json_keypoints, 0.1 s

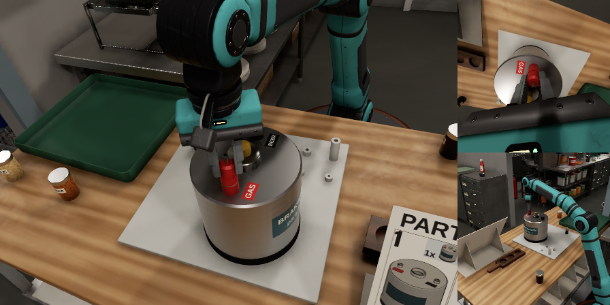R 832 45 258, 1 0 -100, 64 -77 0, 23. Base. Camera 1112 295 652, -54 -47 -70, -57 82 -11
{"arm": {"points": [831.4, 44.9, 378.0, 818.3, 61.7, 257.9, 846.1, 28.5, 258.0]}, "base": [0.0, 0.0, 0.000]}

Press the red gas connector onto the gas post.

{"arm": {"points": [830.9, 44.6, 379.5, 825.2, 52.3, 259.5, 838.0, 37.0, 259.6]}, "base": [0.1, 0.0, 0.000]}
